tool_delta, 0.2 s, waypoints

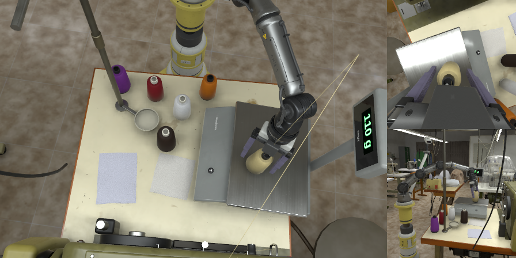R 223 851 226, -13 97 -23, -86 0 51, 77. Camera 1013, 5 94 35, 100 -5 0

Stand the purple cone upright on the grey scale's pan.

R500500469
